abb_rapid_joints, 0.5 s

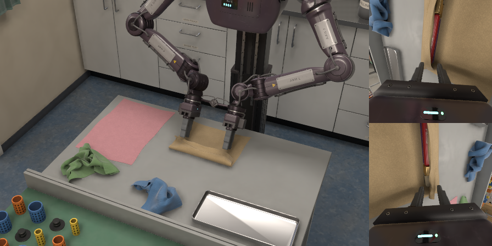R joints 20 41 -82 107 24 -63 -28, 402 -100 885, 58 0 -81, 81 0 58, 34. L joints 34 39 -96 106 16 -67 -11, 404 75 885, 59 0 -81, -81 1 -59, 34. Torso joints 900. Base. Camera 1699 501 2069, -71 -33 -62, -41 91 -1
T_ROB_R: MoveAbsJ [19.9,41.3,-82.5,107.4,24.4,-62.8,-27.6], vmax, fine, tool0;
T_ROB_R: g_MoveTo 33.5;
T_ROB_L: MoveAbsJ [33.7,38.7,-96.2,105.9,16.3,-66.6,-10.6], vmax, fine, tool0;
T_ROB_L: g_MoveTo 33.9;
Set_torso [900.3];
Set_base [0.0,0.0,0.0];

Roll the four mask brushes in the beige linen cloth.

T_ROB_R: MoveAbsJ [9.4,38.0,-60.4,110.8,-1.4,-69.0,-21.3], vmax, fine, tool0;
T_ROB_R: g_MoveTo 55.5;
T_ROB_L: MoveAbsJ [21.4,37.8,-73.5,108.7,-5.3,-69.8,-8.3], vmax, fine, tool0;
T_ROB_L: g_MoveTo 58.9;
Set_torso [899.4];
Set_base [0.0,0.1,0.0];
